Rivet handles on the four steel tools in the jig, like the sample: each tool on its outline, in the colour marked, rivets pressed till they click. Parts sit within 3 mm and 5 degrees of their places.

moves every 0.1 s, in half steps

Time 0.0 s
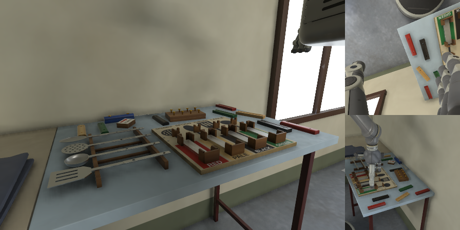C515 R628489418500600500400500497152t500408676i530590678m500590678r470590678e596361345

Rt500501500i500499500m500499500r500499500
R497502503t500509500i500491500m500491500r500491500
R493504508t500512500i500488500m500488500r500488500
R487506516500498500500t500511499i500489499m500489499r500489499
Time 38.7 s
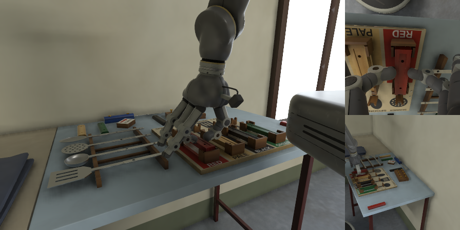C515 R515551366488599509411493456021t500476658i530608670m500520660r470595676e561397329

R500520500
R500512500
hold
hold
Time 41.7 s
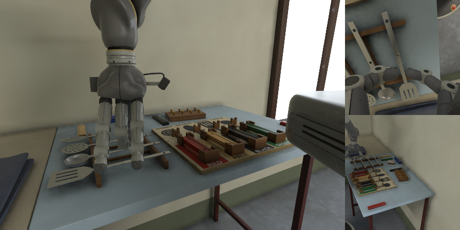C515 R470545348499600494519495402013t500480657i530625657m500517660r470622660e541409338

R457512483501464498500
R461516484501468498500
R468524487501478498500
R478524489500486500500
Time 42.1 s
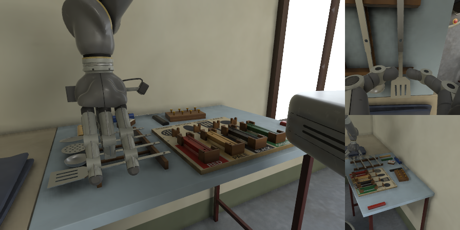C515 R461549345502600495541494409013t500480657i530625657m500517660r470622660e533415340

R491512494
hold
hold
R499500502
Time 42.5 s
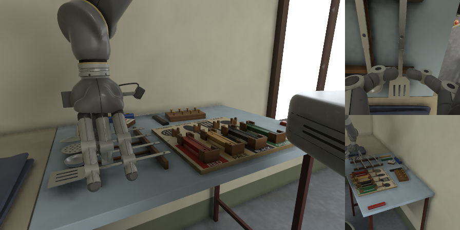C515 R460551344502600495544494410013t500480657i530625657m500517660r470622660e532416340

R499506502
R499518502
R500526500
R500524500
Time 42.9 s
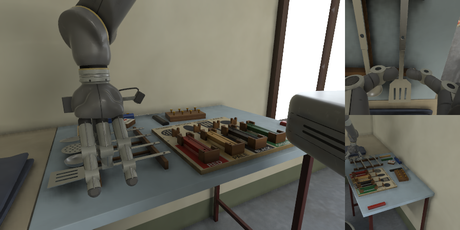C515 R460554345502600495543494410013t500480657i530625657m500517660r470622660e531418341

R500516500502500501500
hold
R500502500
hold
Rt500505500m500495500r500503497
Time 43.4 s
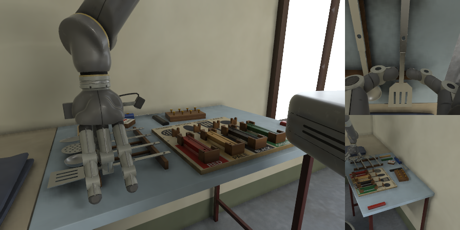C515 R460556345502600496543495410013t500480657i530625657m500517660r470622660e529419341

hold
Rm500495500
Rt500504500m500495500
Rm500495500
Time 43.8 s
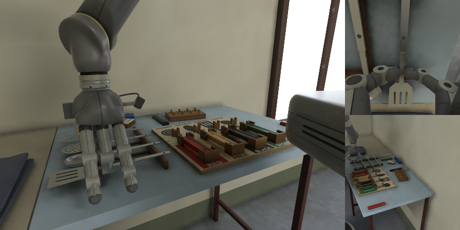C515 R459556345502600496543495410003t500485658i530625657m500512660r470621661e529419341

Rt500499500m500499500
Rt500501498i500498502m500496497r500503497
Rt500504497i500493506m500492495r500499500
Rt500503498i500493506m500495497r500497502
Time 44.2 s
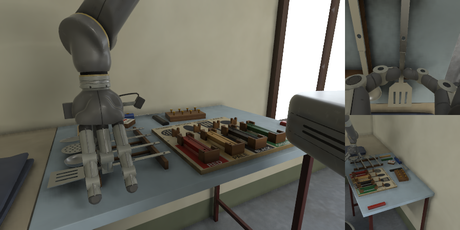C515 R459556345502600496543495410003t500485658i530623659m500511660r470619662e529419341

Rt500504498i500492506m500493496r500497502
Rt500505498i500492506m500492496r500499501
Rt500505497i500492506r500501499
Rt500506497i500492505m500491495r500501499
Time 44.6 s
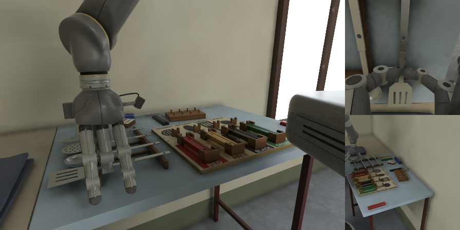C515 R459556345502600496543495410003t500485658i530613667m500511660r470613667e529419341

R502492501i500493505m500490495r500499501
R504474501t500507497i500493504m500489494r500495503
R516458513498506499500t500508496i500493504m500488493r500494504
R545456537498518499500e543466500
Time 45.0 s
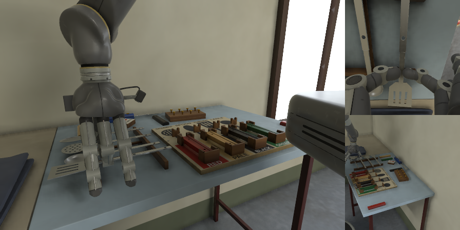C515 R461551346502600495542495409002t500485658i530604672m500510660r470609669e533416341

R571466560496530499500i500495503r500494503e553464506
R583480572494544498500t500508495i500495502r500495503e554470515
R586492575493554497500i500496502r500495503e552476521
R588496576492556499500i500497501r500495503e552480521
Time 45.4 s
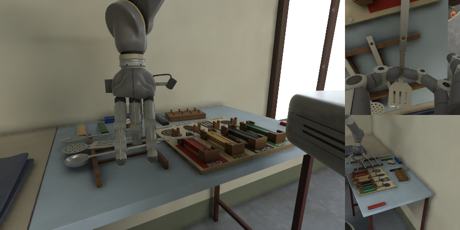C515 R478547361501600491511491401002t500485658i530598675m500510660r470603673e545409343

R591496575494556500500i500497501r500497501
R591498575494556500500
R589498574493556501500r500499500
R588498576493556501500m500488494r500496501
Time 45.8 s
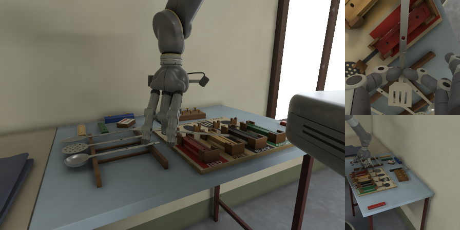C515 R498546378495599487468485406002t500485658i530595676m500510660r470599674e557406348

R591498575493554501500
R589496574495554502500
R589496574495556502500
R589498574496556505500
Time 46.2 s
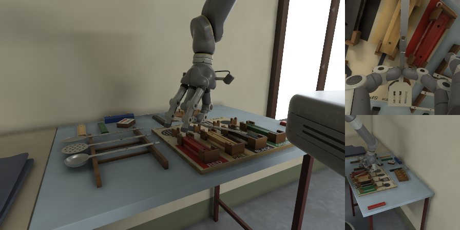C515 R518545394486598486432480429002t500485658i530595676m500510661r470595676e567404352

R588500572498552506500e537500515
R587502569499542504500e531504519
R571508559499528502500e525510523
R548516541499514502500e516514526
